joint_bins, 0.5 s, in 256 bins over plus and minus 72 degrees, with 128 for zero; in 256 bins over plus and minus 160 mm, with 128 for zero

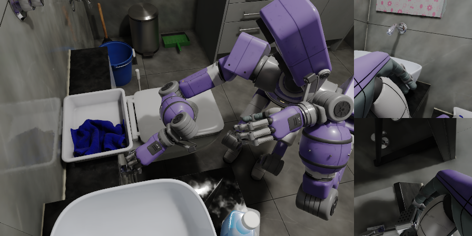R joints 86 43 -31 118 8 -103 20, 627 -319 682, 12 -55 -83, 98 -6 17, 30, tips 16 24 124, 20 69 125, 4 68 125, -12 67 121. L joints 114 7 -27 141 39 -107 86, 468 -62 947, 25 -78 -57, -92 0 -40, 54, tips 15 -14 124, 21 -82 125, 4 -84 125, -12 -84 122. Torso joints 101. Camera 871 -15 1466, -49 -31 -81, -58 82 4

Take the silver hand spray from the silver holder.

113 135 144 152 149 123 134 41 127 128 127 128 128 128 128 128 128 128 128 128 128 128 128 128 128 128 128 155 128 128 128 128 128 128 128 128 128 128 128 128 128
